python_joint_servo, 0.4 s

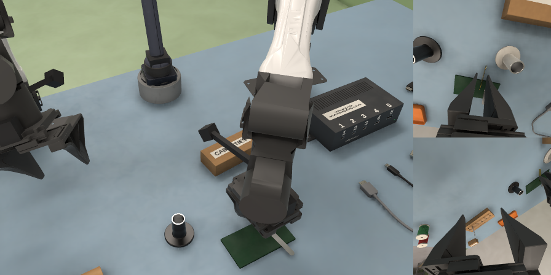R joints 7 -20 123 53 81 23, 294 -225 121, 38 21 -90, 18 94 30, 75. L joints 33 45 62 73 89 45, 399 44 30, -2 0 -100, -22 97 1, 20. Camera 782 -158 594, -69 24 -69, 33 95 1
right.servo_j([0.130, -0.355, 2.152, 0.919, 1.411, 0.405])
right.gripper.move(0.075)
left.servo_j([0.569, 0.791, 1.089, 1.281, 1.559, 0.793])
left.gripper.move(0.020)

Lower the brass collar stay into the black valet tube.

left.servo_j([0.568, 0.791, 1.119, 1.251, 1.559, 0.789])
